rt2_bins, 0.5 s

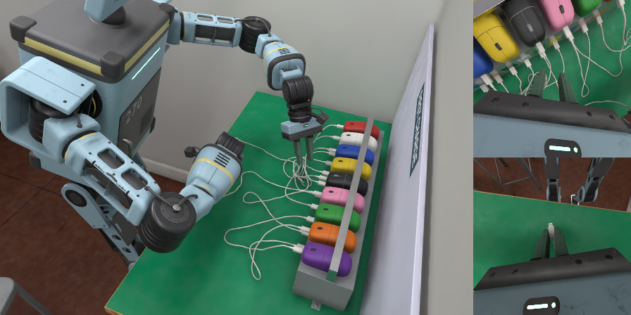R 281 -82 71, -41 -9 -91, -22 98 0, 11. L 570 66 161, 27 -32 -91, -77 -63 -1, 26. Base. Camera 555 -798 917, -16 72 -67, 97 24 3

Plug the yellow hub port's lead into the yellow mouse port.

0 147 129 139 128 128 55 254 101 144 128 128 128 53 195 128 128 128
